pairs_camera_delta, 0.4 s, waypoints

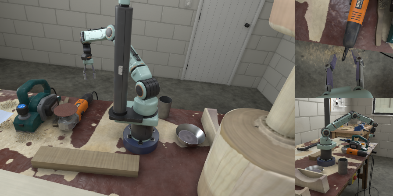R -327 -120 1035, 1 95 30, -94 12 -33, 39. Camera 643, 11 -84 -54

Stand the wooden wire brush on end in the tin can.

position x=-130 y=+77 z=-30 rotation rx=-1.0 ry=+7.3 rz=+12.7
